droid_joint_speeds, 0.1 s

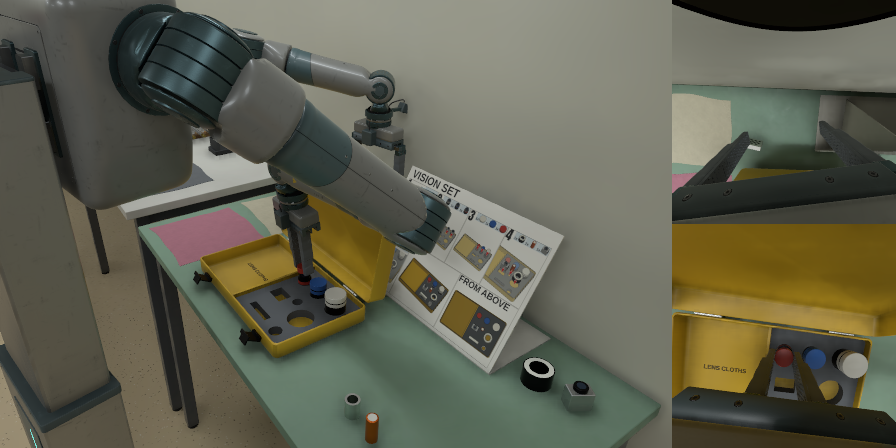R joints 49 18 -89 112 -137 95 -77, 430 -9 74, 11 -3 -99, -19 -98 1, 32. L joints 78 8 -95 58 83 -78 52, 722 29 176, 0 0 -100, 0 -100 0, 128. Torso joints 912. Base. Camera -258 -808 743, 62 63 -47, 71 -70 1

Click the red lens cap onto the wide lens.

[0.00, 0.00, 0.00, 0.00, 0.00, 0.00, 0.00, 1.00, 0.00, 0.00, 0.00, 0.00, 0.00, 0.00, 0.00, 0.00, 0.000, 0.000, 0.000, 0.00]
